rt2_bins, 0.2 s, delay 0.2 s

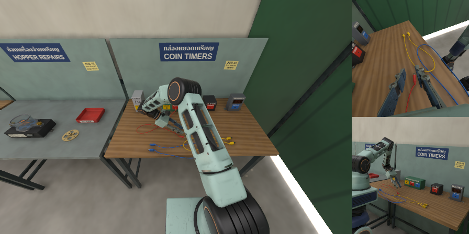R 511 91 86, -8 -77 -64, -99 11 -1, 32. Base. Camera 2 133 706, 71 -1 -70, -2 -100 0

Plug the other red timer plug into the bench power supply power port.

0 127 128 111 128 129 128 197 128 128 128
